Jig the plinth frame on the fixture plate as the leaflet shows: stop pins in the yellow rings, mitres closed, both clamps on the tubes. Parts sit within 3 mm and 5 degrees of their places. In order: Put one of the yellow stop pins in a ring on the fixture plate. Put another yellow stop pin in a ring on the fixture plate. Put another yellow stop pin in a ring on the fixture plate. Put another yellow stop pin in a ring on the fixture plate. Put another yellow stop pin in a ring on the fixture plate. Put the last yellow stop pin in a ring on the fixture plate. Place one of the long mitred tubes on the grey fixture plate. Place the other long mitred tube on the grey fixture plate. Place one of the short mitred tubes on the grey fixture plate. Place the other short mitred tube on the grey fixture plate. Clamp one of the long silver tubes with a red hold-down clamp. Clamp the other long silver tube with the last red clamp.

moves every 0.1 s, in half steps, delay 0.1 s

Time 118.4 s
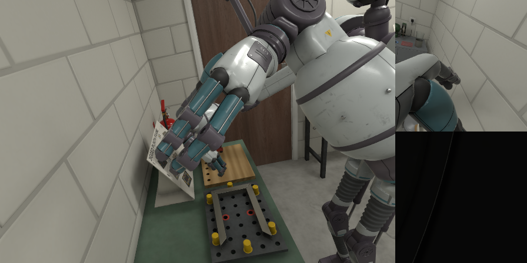C527 R491658466520597515566498425031t521532653i534584654m509584655e545610542 L487534320419559499503506600119t521514652i530370654m506370654e592593308

R488500579502440500500e468412511
R490506581502442498500e474416512
R490502581502442500500e478416513
R489508583502442500500e481418515
R491514588502444500500e487422516
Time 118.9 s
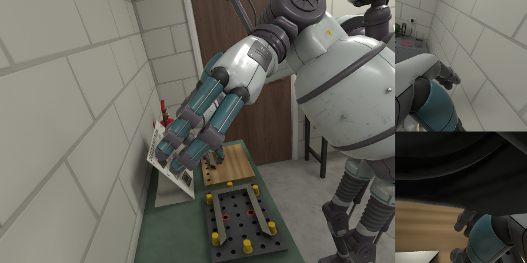C527 R488658487508597523595500470031t521532653i534584654m509584655e538588546 L487534320419559499503506600119t521514652i530370654m506370654e592593308

R491520584502450500500e492430515
R490522569502460500500e494444511
R495524550502474500500e497474506
R498522528502486500500e499498504
R496510512
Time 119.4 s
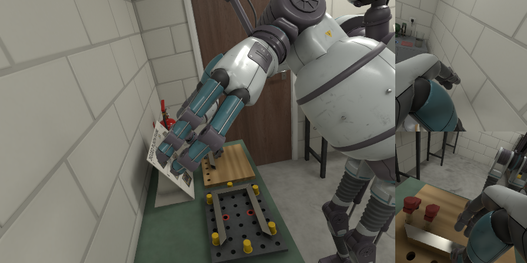C527 R485664504498597525600500505031t521532653i534584654m509584655e536573550 L487534320419559499503506600119t521514652i530370654m506370654e592593308

hold
hold
hold
hold
R500504500
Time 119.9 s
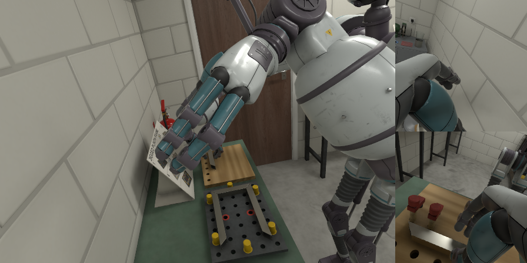C527 R485665505498597526600500506031t521532653i534584654m509584655e536573550 L487534320419559499503506600119t521514652i530370654m506370654e592593308

R500506498
R500508498
R500510498
R500510498500500498500
R500510498
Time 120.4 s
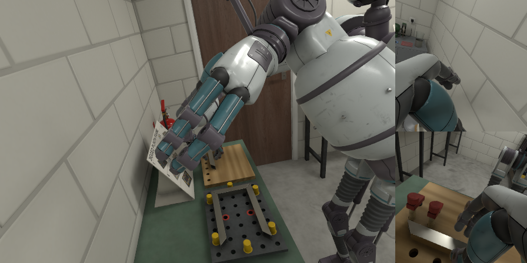C527 R485667505498597526600500506031t521532653i534584654m509584655e536574550 L487534320419559499503506600119t521514652i530370654m506370654e592593308

R498510498
R498510498
R500510498
R500510498
R500510500
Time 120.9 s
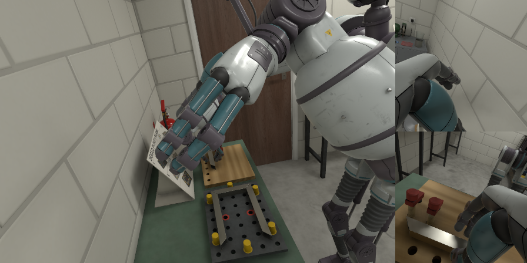C527 R485670504499597526600499506031t521532653i534584654m509584655e536576548 L487534320419559499503506600119t521514652i530370654m506370654e592593308

R500510500
R500510500
R500512500
R500512500
R500510500
